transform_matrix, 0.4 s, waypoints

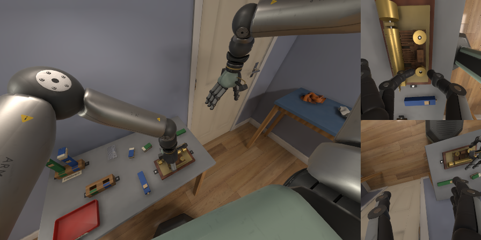R 502 -380 351, 0 0 -100, 0 100 0, 126, tips 0 -75 145, 23 74 147, 0 74 147, -23 74 147. L 418 -78 65, 0 0 -100, -100 -8 0, 26, tips 0 23 145, 23 -103 129, 0 -21 146, -23 -103 129. Base. Camera 131 -31 695, 66 -23 -71, -34 -94 0
right matrix: -1.000 0.001 -0.001 0.502 0.001 1.000 0.001 -0.380 0.001 0.001 -1.000 0.351; gripper: 0.126; thumb: 0.000 -0.075 0.145; index: 0.023 0.074 0.147; middle: 0.000 0.074 0.147; ring: -0.023 0.074 0.147
left matrix: 0.082 -0.997 -0.003 0.418 -0.997 -0.082 0.004 -0.078 -0.004 0.003 -1.000 0.065; gripper: 0.026; thumb: 0.000 0.023 0.145; index: 0.023 -0.103 0.129; middle: 0.000 -0.021 0.146; ring: -0.023 -0.103 0.129
base: 0.000 0.000 0.000

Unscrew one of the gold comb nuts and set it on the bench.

right matrix: -1.000 0.001 -0.002 0.502 0.001 1.000 0.002 -0.379 0.002 0.002 -1.000 0.351
left matrix: 0.068 -0.998 -0.006 0.419 -0.998 -0.068 0.001 -0.078 -0.001 0.006 -1.000 0.065; gripper: 0.025; thumb: 0.000 0.021 0.145; index: 0.023 -0.102 0.130; ring: -0.023 -0.102 0.130
